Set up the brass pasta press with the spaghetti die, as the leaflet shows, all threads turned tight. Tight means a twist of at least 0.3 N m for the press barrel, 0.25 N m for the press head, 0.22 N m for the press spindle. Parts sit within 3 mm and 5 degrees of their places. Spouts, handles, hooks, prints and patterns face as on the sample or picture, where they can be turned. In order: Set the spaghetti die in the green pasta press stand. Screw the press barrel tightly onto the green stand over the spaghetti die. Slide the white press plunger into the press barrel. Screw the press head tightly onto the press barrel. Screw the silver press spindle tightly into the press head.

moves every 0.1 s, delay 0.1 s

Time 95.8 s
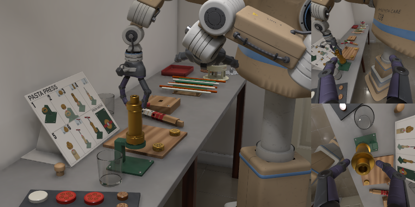C518 R482610584500600500421500561064t500459646i500540647e513512623 L531557504516538591598506481126t500575646i500426647e573540430

Rt500505500i500495500
hold
Rt500505500i500495500
R501499501500501500500t500505500i500495500
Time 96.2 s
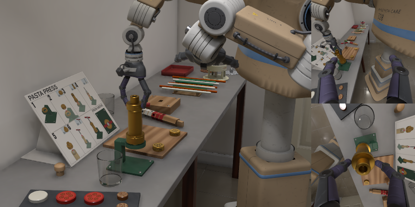C518 R482610584500600500421500562057t500463646i500536647e513512623 L531557504516538591598506481126t500575646i500426647e573540430

R501499501500503500500t500501500i500498500
R502499502500509500500t500508499i500488498
R501499502500517500500t500515497i500478495
R501499502500531500500t500519495i500472492
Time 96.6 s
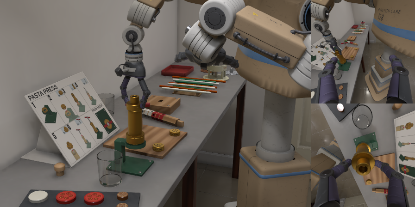C518 R482610584500600500431500572053t500465646i500534646e512513623 L531557504516538591598506481126t500575646i500426647e573540430

R501499502500544500500
R502499501500551500500t500520495i500472492
R501499502500552500500
R501499502500551500500
